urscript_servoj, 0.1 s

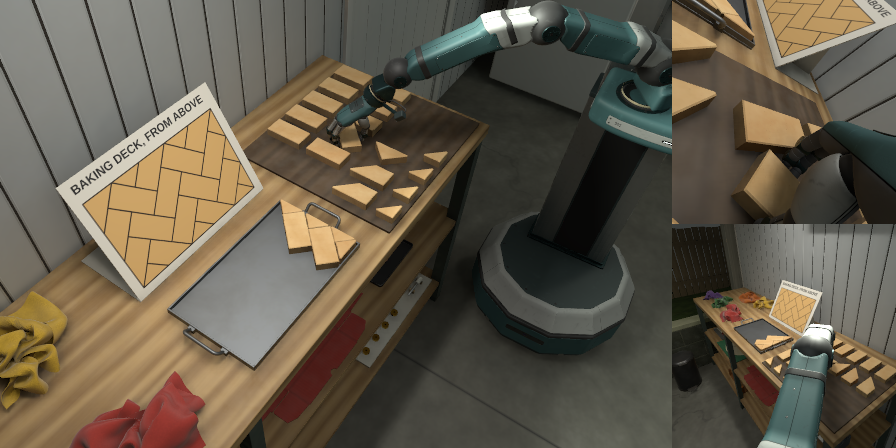R joints 56 65 53 24 -11, 499 -631 26, -8 -8 -99, 68 -73 1, 51, tips 15 13 125, 21 79 125, 4 79 126. Torso joints 639. Base. Camera 1588 -35 1114, -57 -33 -76, -52 85 3
servoj([0.9740, 1.1388, 0.9302, 0.4118, -0.1905])
rq_move(120)
set_thumb([0.015, 0.013, 0.125])
set_index([0.021, 0.079, 0.125])
set_middle([0.004, 0.079, 0.126])
set_torso([0.639])
set_base([0.000, 0.000, 0.0000])

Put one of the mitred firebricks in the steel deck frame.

servoj([0.9738, 1.1356, 0.9311, 0.4140, -0.1903])
rq_move(166)
set_thumb([0.016, 0.032, 0.122])
set_index([0.021, 0.067, 0.123])
set_middle([0.004, 0.073, 0.124])
set_base([0.000, 0.000, -0.0003])
